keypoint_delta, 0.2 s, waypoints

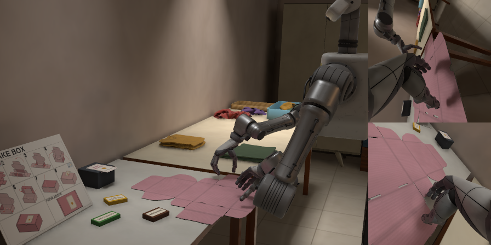R 204 605 1945, 13 99 0, -99 13 0, 53, tips 13 16 134, 25 86 135, 6 85 135, -11 86 131. L 248 607 1666, -57 81 14, -8 12 -99, 91, tips 10 3 134, 25 -105 136, 6 -104 135, -11 -105 131. Base. Camera 1429, 0 19 98, 100 -2 0

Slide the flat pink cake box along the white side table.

R478474529508487445520497459t500500500i500500500m500500500r500500500 L539512511465483513507485531t499507499i499493500m500492500r500492500 B500500500
